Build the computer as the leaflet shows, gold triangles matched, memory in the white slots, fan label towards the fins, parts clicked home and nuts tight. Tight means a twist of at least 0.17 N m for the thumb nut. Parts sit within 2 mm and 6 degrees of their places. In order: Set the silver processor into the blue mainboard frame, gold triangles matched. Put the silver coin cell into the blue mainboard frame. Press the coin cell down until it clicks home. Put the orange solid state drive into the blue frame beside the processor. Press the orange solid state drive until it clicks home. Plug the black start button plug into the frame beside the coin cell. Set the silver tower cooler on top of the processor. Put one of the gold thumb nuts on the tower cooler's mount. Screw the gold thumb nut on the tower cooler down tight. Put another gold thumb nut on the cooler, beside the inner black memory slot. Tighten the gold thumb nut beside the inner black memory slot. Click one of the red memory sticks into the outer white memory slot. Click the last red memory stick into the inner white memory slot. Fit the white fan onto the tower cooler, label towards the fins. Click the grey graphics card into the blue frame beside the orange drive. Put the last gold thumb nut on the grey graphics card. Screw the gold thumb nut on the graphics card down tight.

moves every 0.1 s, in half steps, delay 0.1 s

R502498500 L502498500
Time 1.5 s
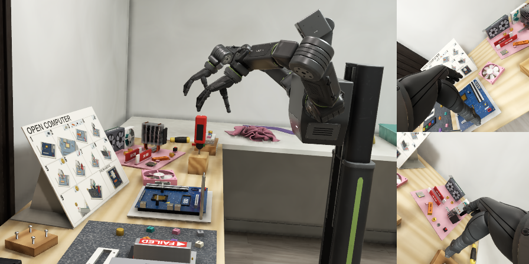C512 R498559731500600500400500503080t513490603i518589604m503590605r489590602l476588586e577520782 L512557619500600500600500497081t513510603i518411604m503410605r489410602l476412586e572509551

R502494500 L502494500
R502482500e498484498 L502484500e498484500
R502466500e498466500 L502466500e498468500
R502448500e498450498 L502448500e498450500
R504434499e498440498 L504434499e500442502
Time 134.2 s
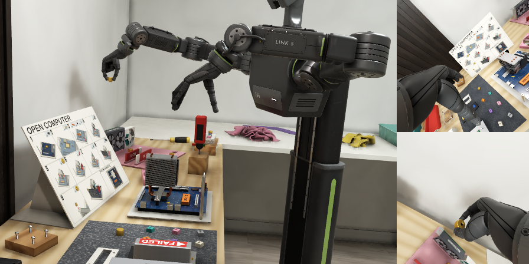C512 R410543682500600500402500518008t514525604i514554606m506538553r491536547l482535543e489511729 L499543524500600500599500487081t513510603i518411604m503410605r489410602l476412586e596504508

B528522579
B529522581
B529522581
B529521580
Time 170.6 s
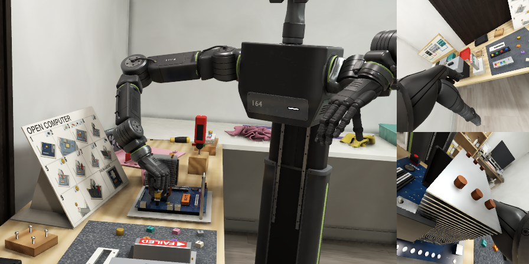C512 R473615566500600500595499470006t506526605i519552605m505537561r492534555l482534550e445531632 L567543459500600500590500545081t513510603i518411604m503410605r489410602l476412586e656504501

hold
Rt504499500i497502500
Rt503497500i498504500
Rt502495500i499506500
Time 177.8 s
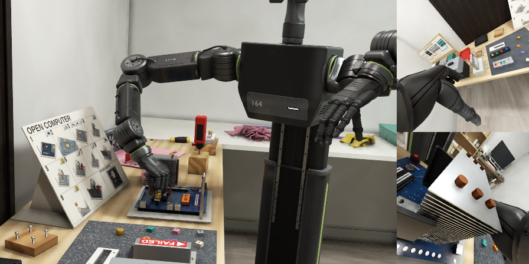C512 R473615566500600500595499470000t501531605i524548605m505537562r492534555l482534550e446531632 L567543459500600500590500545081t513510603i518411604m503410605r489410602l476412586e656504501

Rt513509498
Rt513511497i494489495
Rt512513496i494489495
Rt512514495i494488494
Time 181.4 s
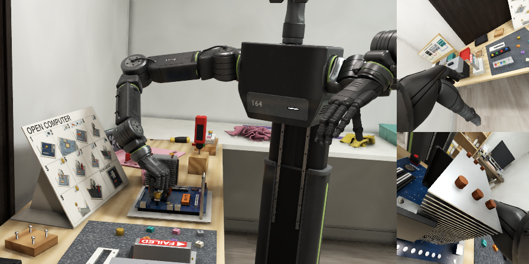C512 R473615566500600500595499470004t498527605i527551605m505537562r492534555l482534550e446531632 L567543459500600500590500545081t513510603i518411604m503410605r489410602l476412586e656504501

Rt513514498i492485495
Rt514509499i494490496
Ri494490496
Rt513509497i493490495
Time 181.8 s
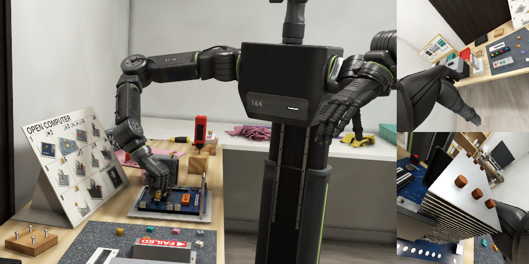C512 R473615566501600500595499470000t502530605i524548605m505537562r492534555l482534550e445531632 L567543459500600500590500545081t513510603i518411604m503410605r489410602l476412586e656504501

Rt513511497
Rt512513495i494488494
Rt512515495
Rt511516494i496487495
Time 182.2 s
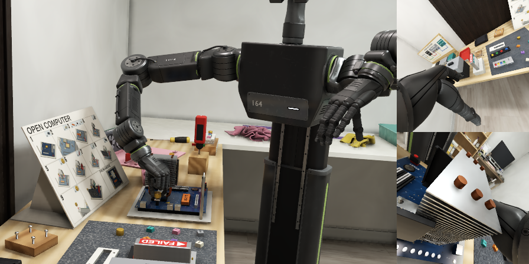C512 R473615566500600500595499470006t507526605i518552605m505537562r492534555l482534550e445531632 L567543459500600500590500545081t513510603i518411604m503410605r489410602l476412586e656504501

hold
Rt508517494
Rt502498499i498503500
Rt501495500i499506500
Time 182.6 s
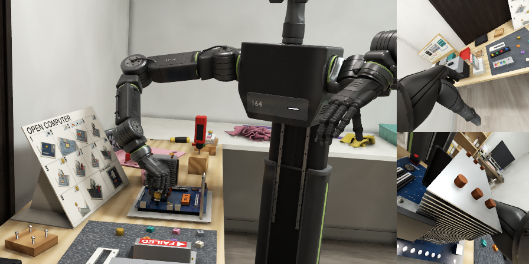C512 R473615566500600500595499470008t513525605i513553605m505537562r492534555l482534550e445531632 L567543459500600500590500545081t513510603i518411604m503410605r489410602l476412586e656504501

Rt499495500i500506500
Rt494498500i505503500
Rt488502500i511498500
Rt486506500i514494500
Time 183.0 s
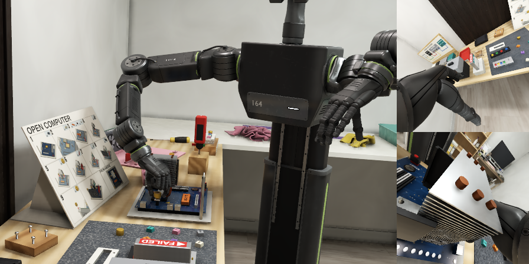C512 R473615567500600500595499470015t510520605i515559605m505537562r492534555l482534550e446531632 L567543460500600500590500545081t513510603i518411604m503410605r489410602l476412586e656504501

Rt490508500i510493500
Rt499510499i502491499
Rt508514499i494487497
Rt513515498i492484495
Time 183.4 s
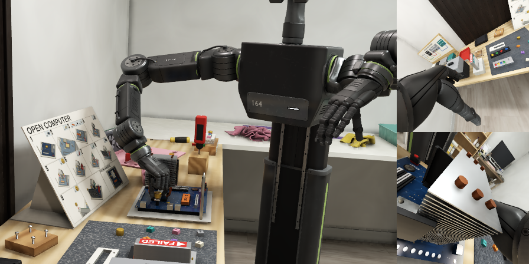C512 R473615566500600500595499470002t499529605i526550605m505537562r492534555l482534550e446531632 L567543459500600500590500545081t513510603i518411604m503410605r489410602l476412586e656504501

Rt514509499i494490496
Ri494490496
Rt513509498
Rt512511497i494489495
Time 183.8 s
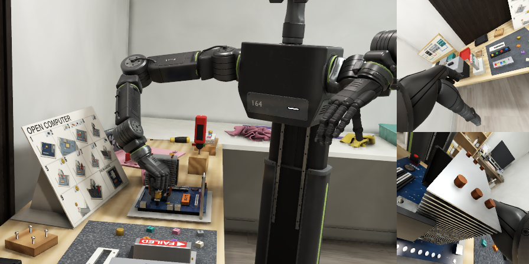C512 R473615566500600500595499470002t503529605i523549605m505537562r492534555l482534550e445531632 L567543459500600500590500545081t513510603i518411604m503410605r489410602l476412586e656504501

Rt512512496i494489495
Rt512514495i494488494
Rt512515494
Ri497486494
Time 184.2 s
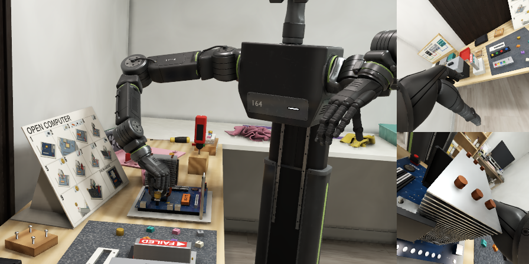C512 R473615566500600500595499470006t508526605i517552605m505537562r492534555l482534550e445531632 L567543459500600500590500545081t513510603i518411604m503410605r489410602l476412586e656504501

Rt509517494i499486495
Rt503499500i497502500
Rt501496500i498505500
Rt501495500i499506500
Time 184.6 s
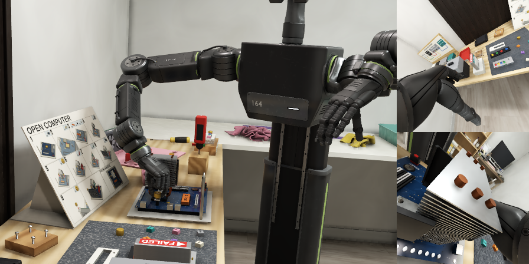C512 R473615566500600500595499470009t512524605i513554605m505537562r492534555l482534550e445531632 L567543459500600500590500545081t513510603i518411604m503410605r489410602l476412586e656504501

Rt497497500i503504500
Rt491500500i509500500
Rt486505500i513496500
Rt487507499i512493500
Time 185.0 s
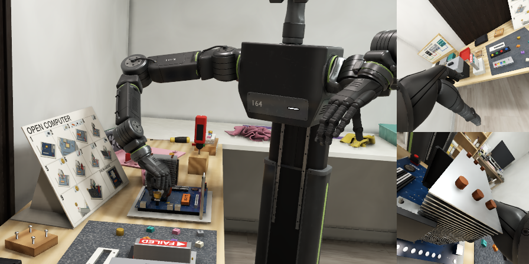C512 R473615566500600500595499470014t507521605i518558605m505537562r492534555l482534550e446531632 L567543459500600500590500545081t513510603i518411604m503410605r489410602l476412586e656504501

Rt495509499i506492499
Rt504512499i497489498
Rt511515499i492485496
Rt514510500
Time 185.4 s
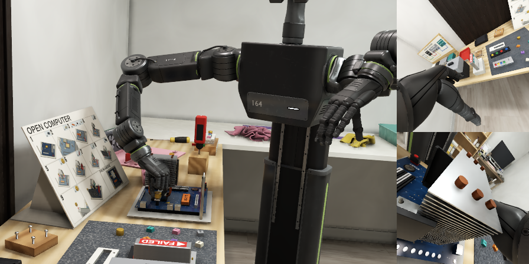C512 R473615566500600500595499470000t500530605i525548605m505537562r492534555l482534550e446531632 L567543459500600500590500545081t513510603i518411604m503410605r489410602l476412586e656504501

Rt513508499
Ri494490496
Rt513510497i494489495
Rt513512496i494489494
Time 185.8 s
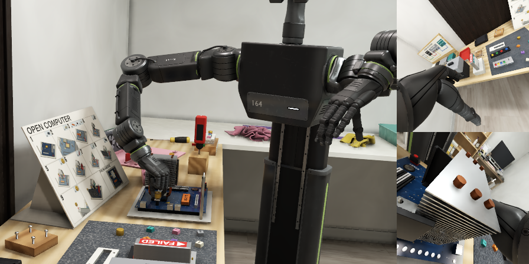C512 R473615566500600500595499470002t504528605i522550606m505537562r492534555l482534550e445531632 L567543459500600500590500545081t513510603i518411604m503410605r489410602l476412586e656504501

Rt512513495i495488494
Rt512515495
Ri496487495
Rt510516494i497486495
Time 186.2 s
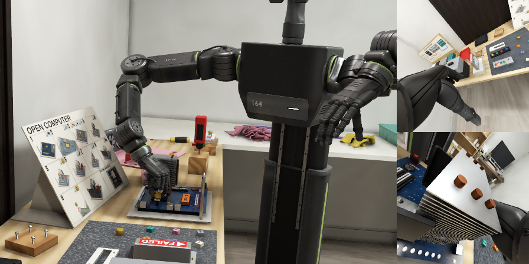C512 R473615566500600500595499470006t508526605i518552605m505537562r492534555l482534550e445531632 L567543459500600500590500545081t513510603i518411604m503410605r489410602l476412586e656504501

Rt504499499i495502500
Rt502497499i497504500
Rt501495500i499506500
Rt499497500i501504500
